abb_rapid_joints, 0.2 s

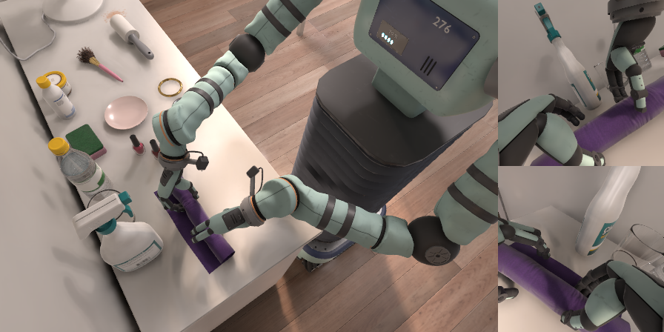R joints 45 16 -23 72 61 -88 61, 568 -80 28, -28 33 -90, 96 5 -28, 29, tips 13 16 105, 17 56 106, 4 58 106. L joints 37 18 -49 87 3 -59 95, 559 2 29, 37 -31 -87, -93 -5 -37, 53, tips 13 -6 104, 17 -72 105, 3 -72 105. Torso joints 272. Base. Camera 610 224 718, -28 -39 -88, -83 55 2
T_ROB_R: MoveAbsJ [45.0,16.4,-23.2,71.7,61.2,-87.7,60.7], vmax, fine, tool0;
T_ROB_R: g_MoveTo 28.8;
T_ROB_R: Set_thumb [13.2,15.7,104.9];
T_ROB_R: Set_index [17.5,56.5,105.9];
T_ROB_R: Set_middle [3.6,57.7,105.6];
T_ROB_L: MoveAbsJ [37.3,18.2,-48.9,87.4,2.7,-59.1,94.7], vmax, fine, tool0;
T_ROB_L: g_MoveTo 53.4;
T_ROB_L: Set_thumb [12.7,-6.0,104.4];
T_ROB_L: Set_index [17.5,-71.9,105.2];
T_ROB_L: Set_middle [3.1,-72.0,105.4];
Set_torso [272.3];
Set_base [0.0,0.0,0.0];

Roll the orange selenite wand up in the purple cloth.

T_ROB_R: MoveAbsJ [51.3,14.3,-22.1,59.9,68.6,-95.0,61.4], vmax, fine, tool0;
T_ROB_R: g_MoveTo 13.8;
T_ROB_R: Set_thumb [13.8,36.8,99.9];
T_ROB_R: Set_index [16.9,42.8,101.9];
T_ROB_R: Set_middle [3.6,50.4,103.5];
T_ROB_L: MoveAbsJ [35.6,17.6,-49.3,86.7,-6.4,-55.7,97.4], vmax, fine, tool0;
T_ROB_L: g_MoveTo 53.3;
T_ROB_L: Set_thumb [12.6,-6.1,104.5];
T_ROB_L: Set_index [17.5,-72.6,105.4];
T_ROB_L: Set_middle [3.2,-72.4,104.6];
